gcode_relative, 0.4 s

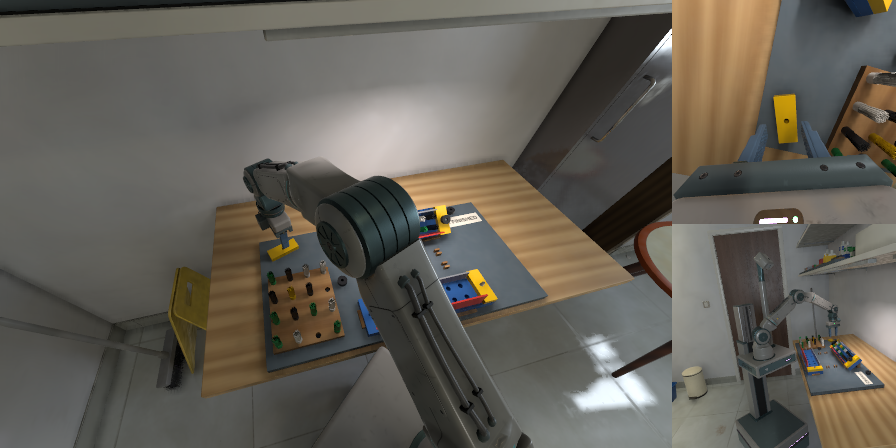R 215 606 82, 0 -1 -100, -28 -96 1, 48. Base. Head 40 50. Camera -18 200 671, 49 41 -77, 64 -77 0

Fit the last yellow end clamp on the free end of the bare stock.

G91 G1 X-4.6 Y-3.1 Z-35.0 A0.0 B0.0 C-0.5 S47.8
